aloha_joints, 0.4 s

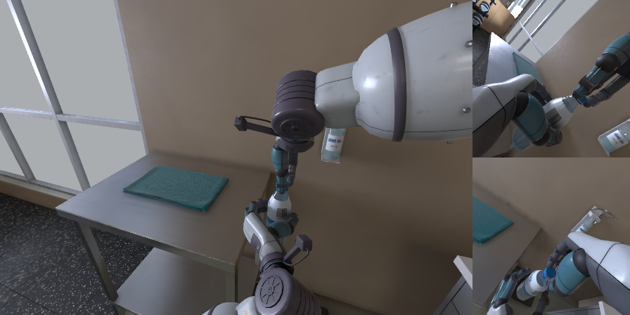R joints 146 24 -111 114 75 -72 93, 673 63 275, 2 -1 -100, 100 0 2, 21, tips 21 35 153, 30 79 154, 5 74 154. L joints 39 13 -39 131 -50 -86 131, 669 69 178, 95 -26 -18, -26 -96 0, 66, tips 21 -15 153, 30 -101 154, 6 -101 154. Torso joints 472. Camera 207 30 564, 85 30 -44, 33 -94 0
[0.673, 0.220, -0.685, 2.285, -0.865, -1.498, 2.283, 0.55, 0.021, -0.015, 0.153, 0.030, -0.101, 0.154, 0.006, -0.101, 0.154, 2.554, 0.411, -1.937, 1.983, 1.310, -1.250, 1.629, 0.18, 0.021, 0.035, 0.153, 0.030, 0.079, 0.154, 0.005, 0.074, 0.154, 0.472]

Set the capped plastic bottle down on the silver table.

[0.673, 0.220, -0.686, 2.285, -0.865, -1.498, 2.283, 0.45, 0.021, -0.019, 0.153, 0.030, -0.093, 0.154, 0.006, -0.095, 0.154, 2.555, 0.411, -1.937, 1.984, 1.310, -1.250, 1.629, 0.05, 0.024, 0.057, 0.146, 0.030, 0.064, 0.149, 0.006, 0.065, 0.151, 0.472]
